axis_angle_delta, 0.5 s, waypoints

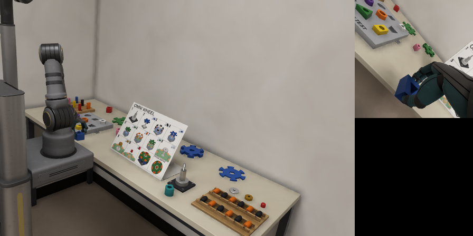R 295 215 902, 1 0 -100, 100 1 1, 33, tips 12 17 104, 17 62 105, 3 62 105. Base. Camera -571 -1122 1597, 74 58 -33, 65 -75 13

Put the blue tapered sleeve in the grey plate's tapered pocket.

position: 14.6 13.3 0.3; rotation: 0.02 0.57 -0.82 0.8; gripper: 1.8; thumb: 0.2 2.1 -0.5; index: 0.0 -1.5 -0.4; middle: 0.0 -0.8 -0.2
base: 0.0 0.0 0.0
